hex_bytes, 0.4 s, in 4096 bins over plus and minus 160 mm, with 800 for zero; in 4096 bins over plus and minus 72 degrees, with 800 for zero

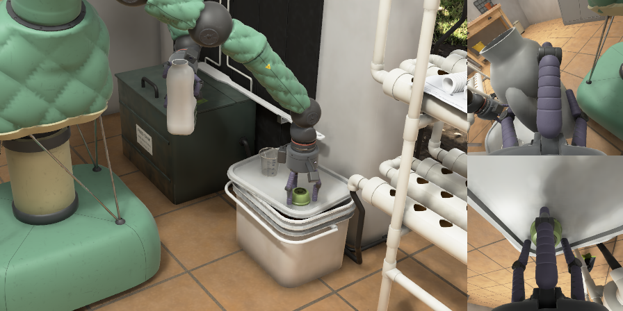R 192 931 1459, 0 100 0, 71 0 70, 68. L -140 681 1562, -8 17 -98, -100 -3 7, 94. Camera 1187, 1 49 87, 100 -2 0

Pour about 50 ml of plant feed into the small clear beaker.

7A47815317CC7F282C5608008008008008008002C2
